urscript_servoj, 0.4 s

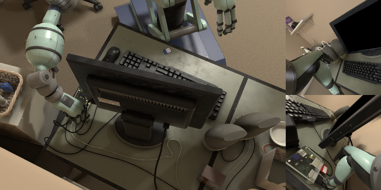R joints 53 64 -39 48 103 -68 -83, 582 -617 56, 21 -15 -97, 66 76 3, 39, tips 15 10 125, 15 84 126, 6 44 74, -10 40 66. L joints 110 6 -81 94 73 -98 85, 505 -92 329, 0 0 -100, -100 0 0, 96, tips 15 12 123, 21 -106 124, 4 -106 125, -13 -107 122. Torso joints 292. Camera 1006 -490 1240, -34 10 -94, 33 94 -2
servoj([0.9199, 1.1099, -0.6879, 0.8416, 1.7915, -1.1804, -1.4570]) # right
rq_move(150) # right
set_thumb([0.015, 0.010, 0.125]) # right
set_index([0.015, 0.084, 0.126]) # right
set_middle([0.006, 0.044, 0.074]) # right
set_ring([-0.010, 0.040, 0.066]) # right
servoj([1.9263, 0.0987, -1.4086, 1.6334, 1.2721, -1.7170, 1.4888]) # left
rq_move(0) # left
set_thumb([0.015, 0.012, 0.123]) # left
set_index([0.021, -0.106, 0.124]) # left
set_middle([0.004, -0.106, 0.125]) # left
set_ring([-0.013, -0.107, 0.122]) # left
set_torso([0.292])

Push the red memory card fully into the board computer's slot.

servoj([0.7923, 1.2086, -0.6775, 1.0302, 1.8113, -0.9764, -1.0823]) # right
rq_move(84) # right
set_thumb([0.015, -0.009, 0.125]) # right
set_index([0.015, 0.102, 0.125]) # right
